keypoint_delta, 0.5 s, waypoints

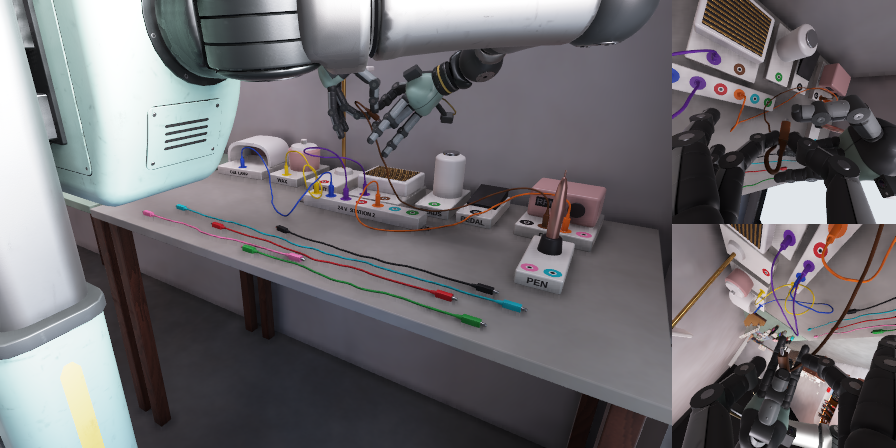R 96 143 954, -73 48 48, -16 56 -81, 40, tips 0 -30 145, 23 101 130, 0 28 146, -23 100 132. L 71 135 956, 60 80 -2, 76 -59 -28, 4, tips 0 12 143, 23 -78 145, 0 -10 146, -23 -77 145. Base. Camera 1180, 0 39 92, 100 1 0

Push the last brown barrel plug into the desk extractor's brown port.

R547458488501500501501501501t500501500i500501499m500500500r500503497 L493514518487511518491505500t500463472i500499500m500554448r500500500 B500500500
